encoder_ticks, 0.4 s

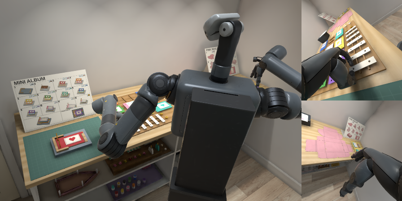R joints 27 79 -12 130 64 -82 50, 538 -282 338, 0 0 -100, 100 0 0, 96, tips 17 -13 122, 29 106 123, 6 107 125, -18 107 121. L joints -45 28 31 122 76 -70 -58, 252 467 21, 0 0 -100, -84 55 0, 6, tips 17 -30 108, 25 -60 109, 6 -44 67, -13 -41 58. Torso joints 720. Base. Camera -700 115 847, 84 15 -52, 21 -97 7
2354,2952,1912,3525,2782,1120,2613,96,17,-13,122,29,106,123,6,107,125,-18,107,121,1539,2372,2403,3438,2911,1254,1388,6,17,-30,108,25,-60,109,6,-44,67,-13,-41,58,720,0,0,2048

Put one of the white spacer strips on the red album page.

2354,2952,1912,3525,2782,1119,2614,96,17,-13,122,29,106,124,6,107,125,-18,107,121,1502,2401,2525,3447,3016,1182,1371,0,19,-37,105,25,-55,106,6,-44,63,-13,-41,58,720,0,0,2048
